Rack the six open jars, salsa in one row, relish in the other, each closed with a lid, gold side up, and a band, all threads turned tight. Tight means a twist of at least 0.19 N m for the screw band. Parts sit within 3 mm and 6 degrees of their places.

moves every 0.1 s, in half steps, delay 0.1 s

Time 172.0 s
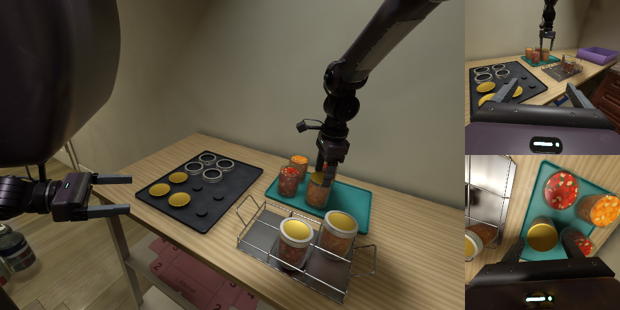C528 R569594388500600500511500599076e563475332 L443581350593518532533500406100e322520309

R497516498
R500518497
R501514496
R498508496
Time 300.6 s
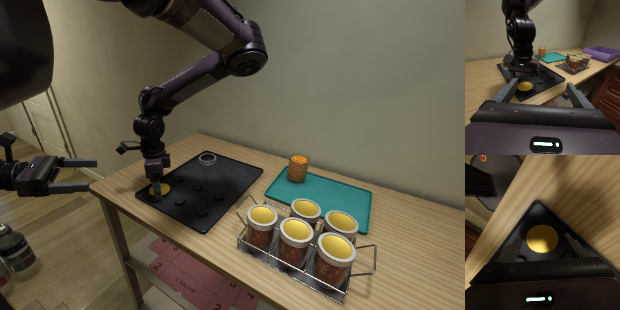C528 R442615397500600500478500597088e505508383 L413581368593517532533500406100e291521327

hold
hold
hold
R506492499
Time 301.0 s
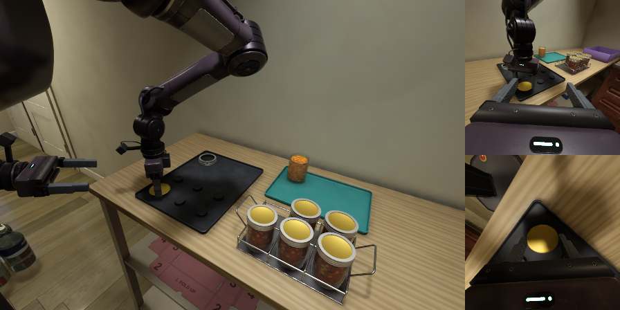C528 R442615397500600500478500597066e505508383 L413581368593517532533500406100e291521327

R512480501
R529470505
R554464509
R580464514
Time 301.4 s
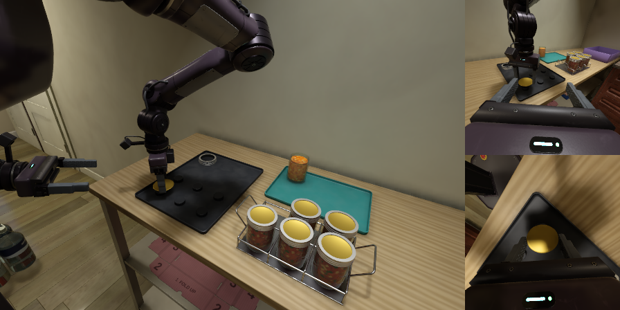C528 R447610398500600500478500597066e508505381 L412581368593517532533500406100e291521327

R602464518
R612464521
R616464524500502500500
R617466522
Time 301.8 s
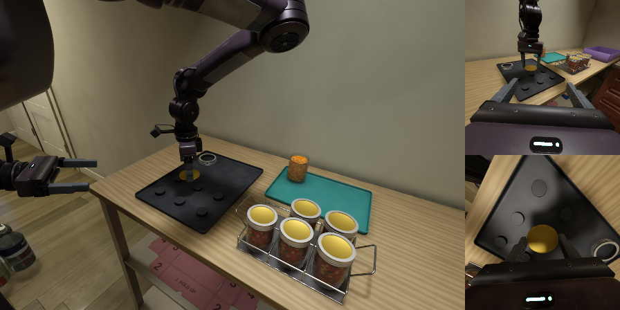C528 R470602403500600500478500598066e521494370 L413581368593517532533500406100e291521327

R616466524
R616466524
R617466522
R618466523
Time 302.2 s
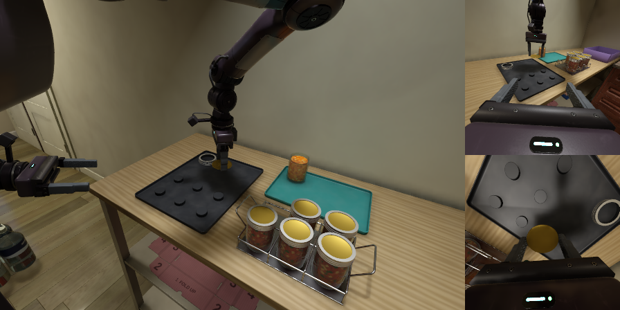C528 R496595408500600500478500598066e529484358 L413581368593517532533500406100e291521327

R617466522
R616464524501502498500
R616464524
R612466521
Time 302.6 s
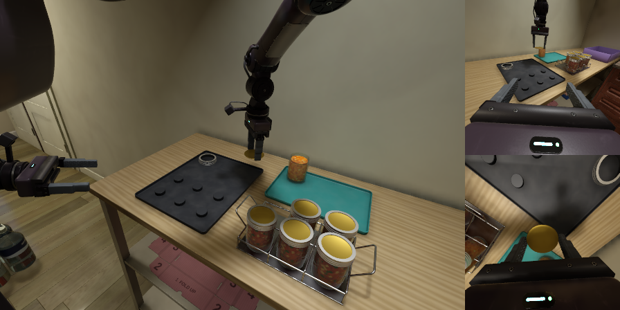C528 R523587414500600501479499598066e532479351 L413581368593517532533500406100e291521327

R607470519498502499500
R591474517
R570482514
R547494508
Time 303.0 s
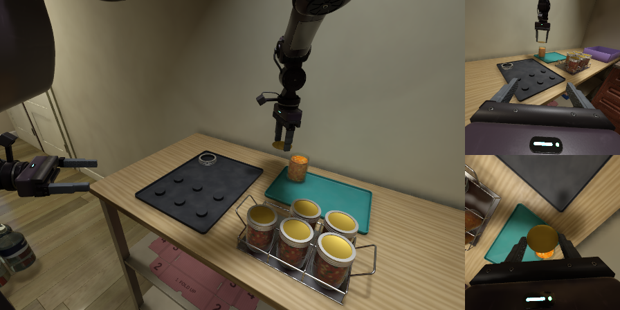C528 R545581418500600500480500598066e531479352 L413581368593518532533500406100e291521327

R519510502
R504514498
hold
hold
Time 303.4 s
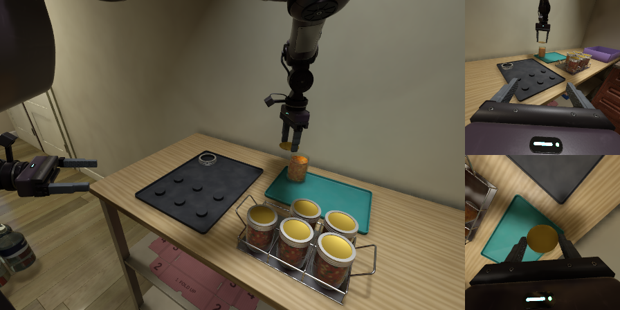C528 R550583419500600500480500598066e531481355 L413581368593517532533500406100e291521327

hold
hold
hold
R498498496
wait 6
R513506500
R532516504
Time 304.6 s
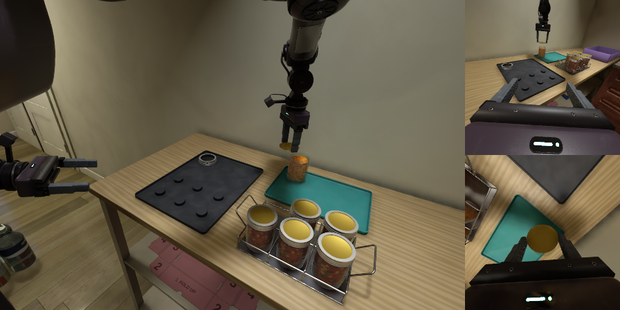C528 R550583419501600500480500598066e531481355 L413581368593517532533500406100e291521327

R545528510
R550536511
R535534507
R517528501
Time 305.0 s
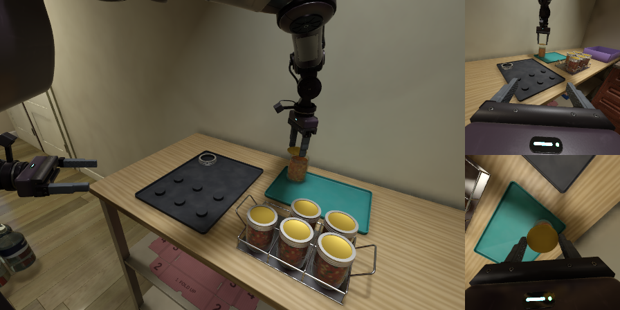C528 R559590421500600500480500598066e527487362 L413581368593518532533500406100e291521327

R505514496
hold
hold
hold
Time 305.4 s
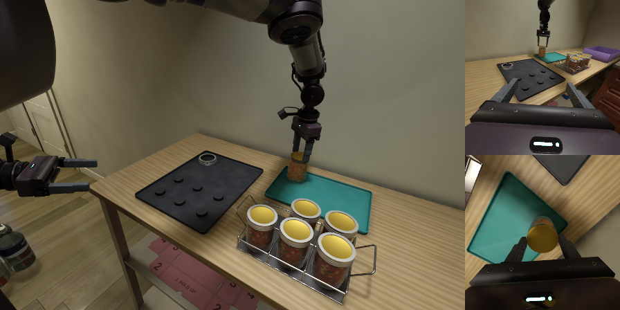C528 R562594421500600500480500598066e525490365 L413581368593517532533500406100e291521327

R497498498500500500510
hold
hold
hold
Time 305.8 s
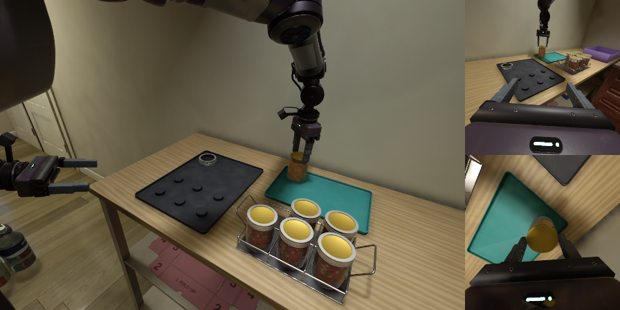C528 R562594421500600500480500598073e525490365 L413581368593517532533500406100e291521327

R498498496
R500506497
R500516497
R498518496
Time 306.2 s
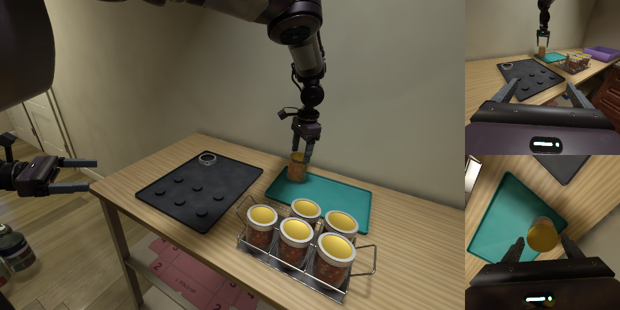C528 R562595421500600500480500598076e525490366 L413581368593517532533500406100e291521327

R497514498
R498506499
R498500496
hold
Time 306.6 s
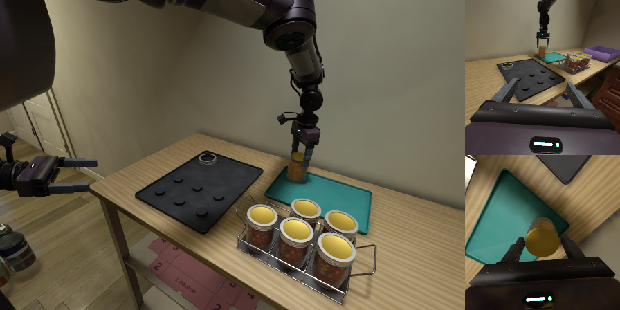C528 R562598421500600500480500598076e523493368 L413581368593517532533500406100e291521327

R498498496
R497498498500500500474
hold
hold
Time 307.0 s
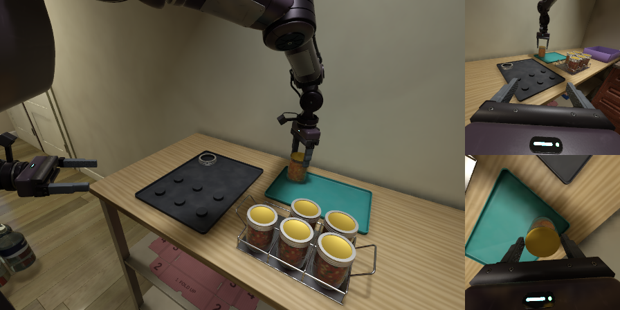C528 R562598421500600500480500598076e523493368 L413581368593517532533500406100e291521327

hold
hold
hold
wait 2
R498496496502500501510
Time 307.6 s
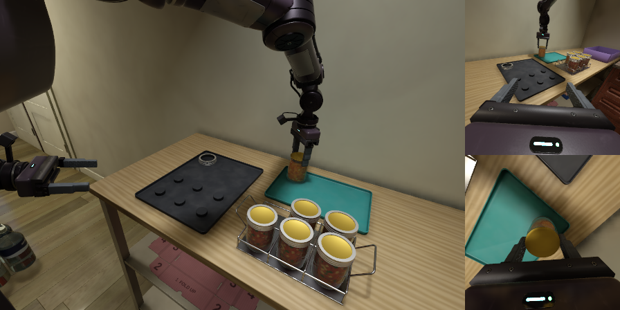C528 R562598421500600500480501598066e523493368 L413581368593517532533500406100e291521327

hold
hold
hold
hold
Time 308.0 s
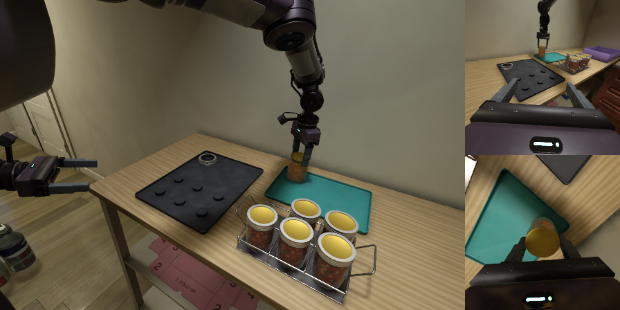C528 R562598421500600500480500598067e523493367 L413581368593517532533500406100e291521327

hold
R497498498501490498500
R497498498501472498500
R498498496500446500500
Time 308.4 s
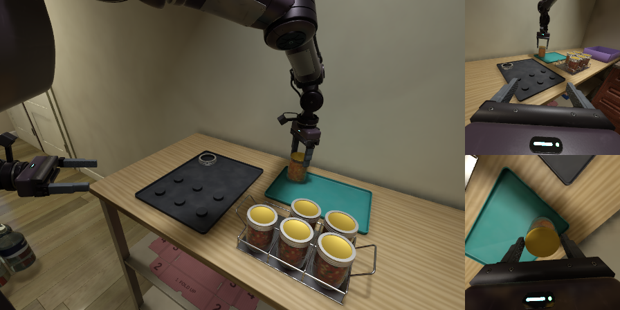C528 R562598421500600500474500597076e524492367 L413581368593517532533500406100e291521327

R500498497500418500500
R497498498500400500500
R497498498500392500500
R497496498500392500500
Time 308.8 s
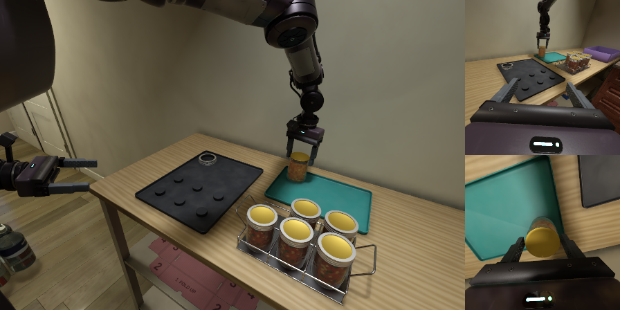C528 R562598421500600500421500561076e524491368 L413581368593517532533500406100e291521327

R497496498500394500500
R498498496500408500500
R498498496502434501500
R497498498502462501500
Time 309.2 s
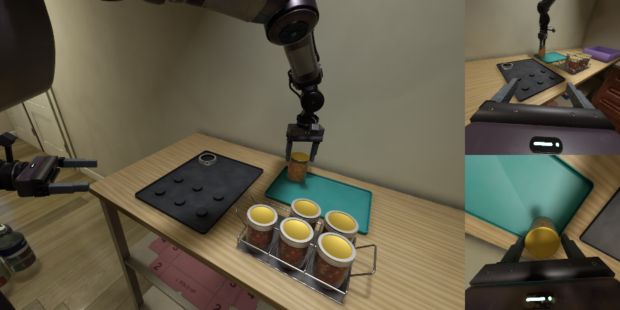C528 R562598421500600500400500492076e524490368 L413581368593517532533500406100e291521327

R498496496500484500500
hold
hold
hold
R498498496501502498475
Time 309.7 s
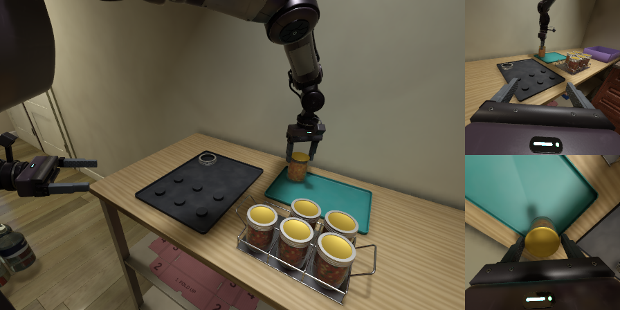C528 R562598421499600500402499480076e524490368 L413581368593517532533500406100e291521327

hold
R498498499500500500500
R498496499
hold
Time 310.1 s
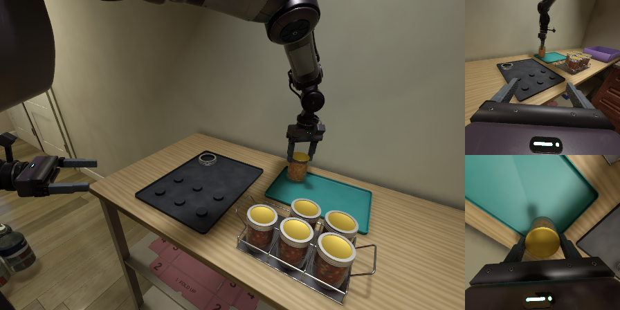C528 R562598421500600500402500480066e524490368 L413581368593517532533500406100e291521327

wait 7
R497496498500500500522
hold
hold
hold
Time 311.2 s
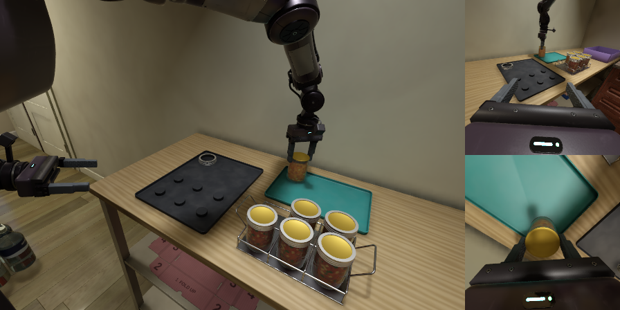C528 R562598421500600500402500480068e524490368 L413581368593517532533500406100e291521327

R498496496
hold
R498488496
R498472496
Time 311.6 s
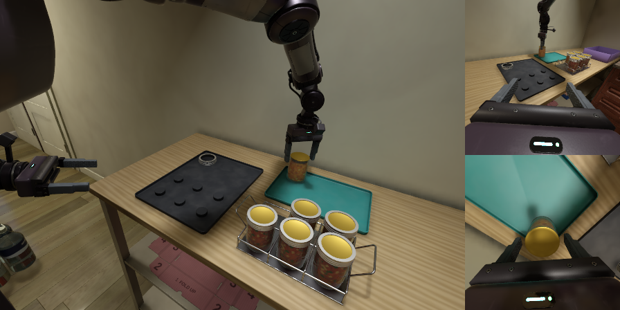C528 R562598421500600500402500480088e524489368 L413581368593517532533500406100e291521327

R497448498
R491424498
R465428506500496500500
R426458521500494500500
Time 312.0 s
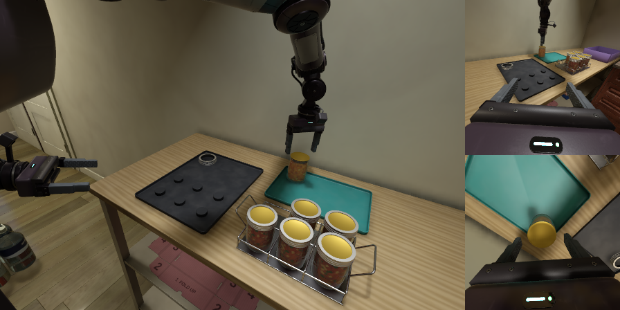C528 R561588422500600500402500480088e527484364 L413581368593517532533500406100e291521327

R396492533500494500500
R384514539500492500500
R382528538500492500500
R383530536500494500500e477512543
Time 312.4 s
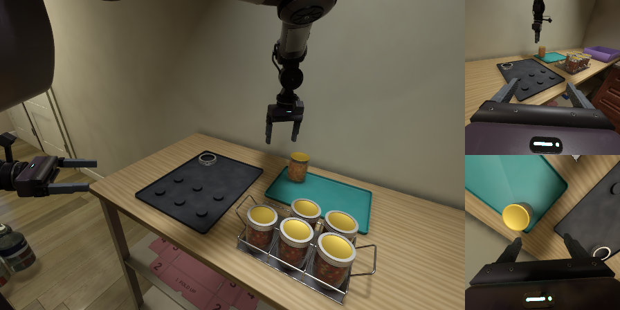C528 R541584429500600500403500475088e527482363 L413581368593517532533500406100e291521327

R385528535500492500500e471512551
R386526536502492501500e466516554
R385528535500492500500
R383530536500492500500
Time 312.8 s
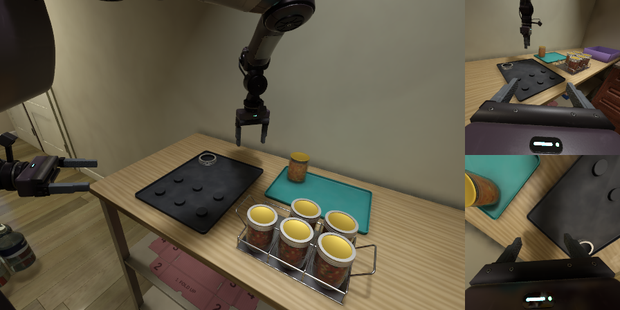C528 R516591438500600500405500470088e522485373 L413581368593517532533500406100e291521327

R383530536500492500500
R386528536502492501500
R396528533502492501500
R411528527500494500500
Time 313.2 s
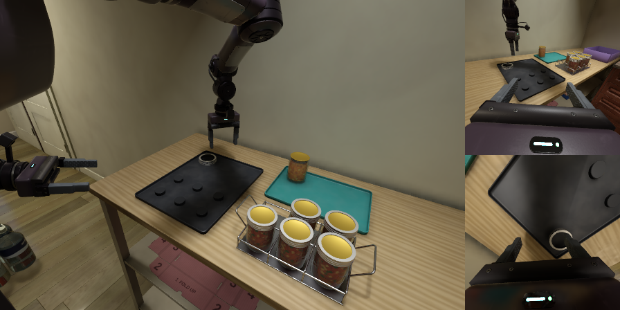C528 R490598447500600500407500464088e510491385 L413581368593517532533500406100e291521327

R437528517500494500500
R469530507
R493524499
R501510498502498501500
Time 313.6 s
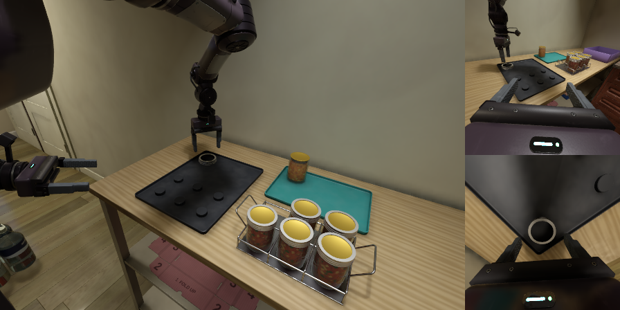C528 R476605452500600500408500460088e499496392 L412581368593517532533500406100e291521327

hold
hold
hold
R498518496
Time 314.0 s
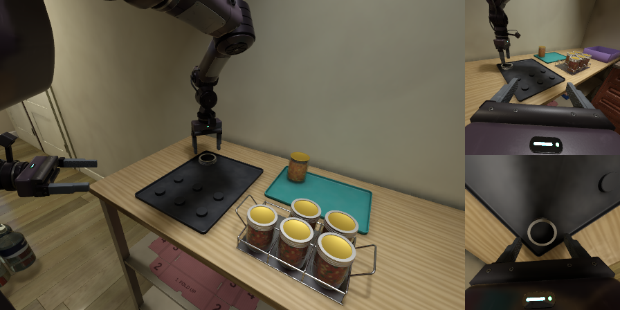C528 R477607452499600500409499459088e499497392 L413581368593517532533500406100e291521327

R500538497
R500544497
R500538497
R501522496501500498500
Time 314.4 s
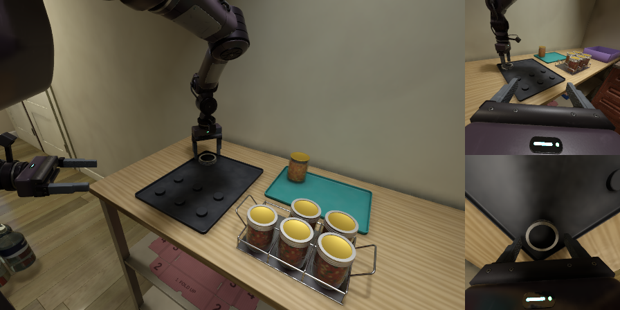C528 R476614452499600500409499459088e495501393 L413581368593517532533500406100e291521327

hold
hold
hold
hold
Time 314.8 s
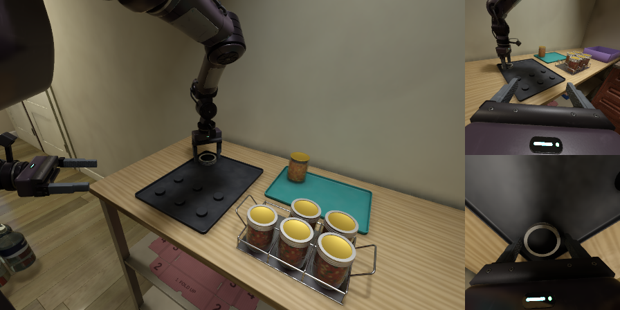C528 R477617451500600500409500459088e494503393 L413581368593517532533500406100e291521327

R500498500
hold
R500498497
hold
hold
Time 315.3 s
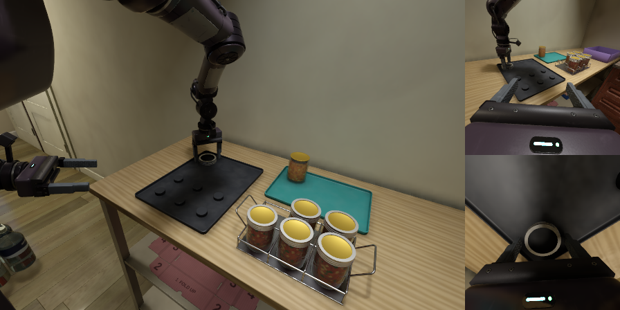C528 R477617452500600500409500459088e493503393 L413581368593517532533500406100e291521327

R500498497500500500476
hold
hold
hold
hold
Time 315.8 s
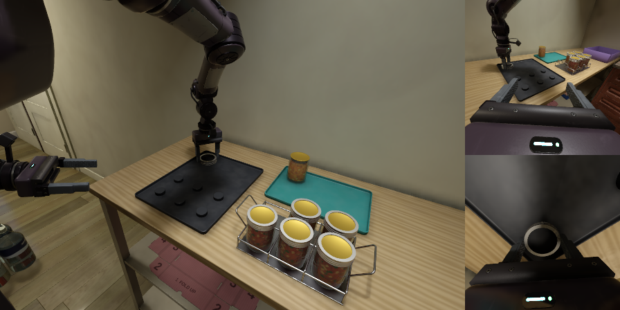C528 R477617452500600500409500459070e493503393 L413581368593517532533500406100e291521327

hold
R504490495500500500493
R512476491
R531462486
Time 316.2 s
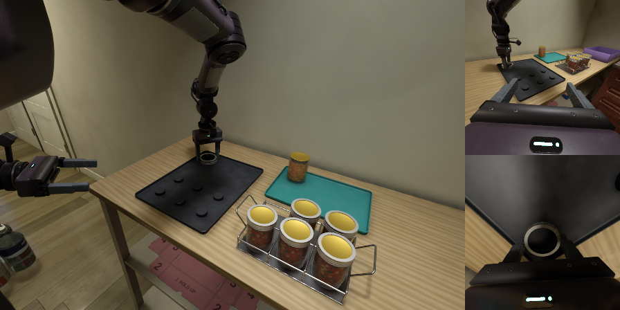C528 R477616451500600500409500459070e494503393 L413581368593517532533500406100e291521327

R558454477500498500500
R586452468500492500500
R605450460500488500500
R614450457500484500500
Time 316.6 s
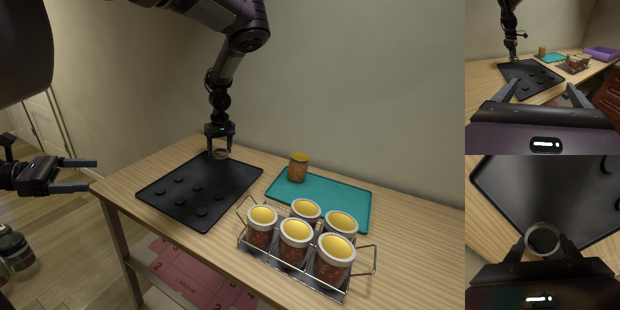C528 R493606446500600500410500455070e506496387 L413581368593517532533500406100e291521327

R617452457499482502500
R619452458500482500500
R619450458498484499500
R617450457500482500500
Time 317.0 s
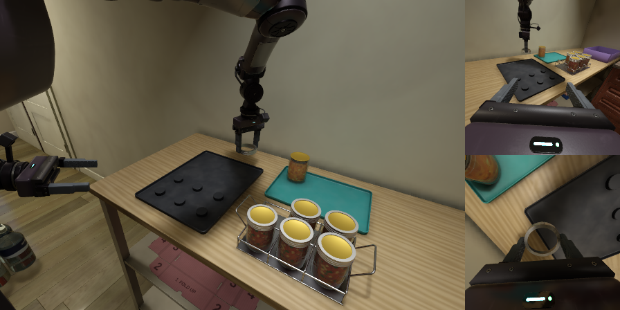C528 R519596437500600500417500444070e520487374 L413581368593517532533500406100e291521327

R618452455500482500500
R617454457500482500500
R614458457498482499500
R602472463500482497500
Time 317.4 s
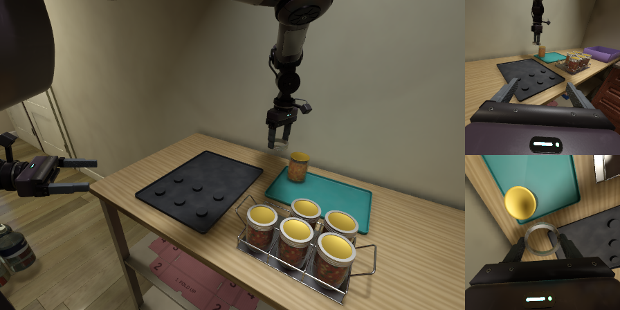C528 R546585427499600500426499433070e527482364 L413581368593517532533500406100e291520327

R583494471501482498500
R554514479500482500500
R524524488500482500500
R504526495501486498500
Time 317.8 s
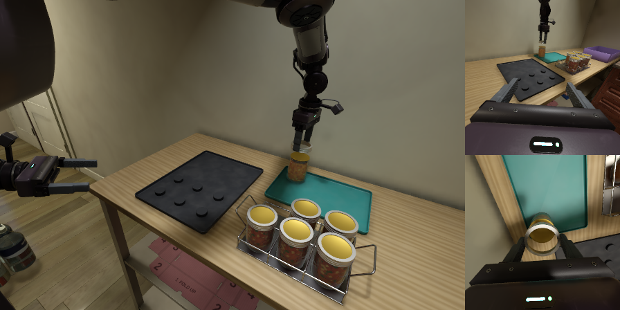C528 R562586421499600500436499423070e527483363 L413581368593517532533500406100e291520327

R497524498501490498500
R498516496500494500500
R498506496
hold
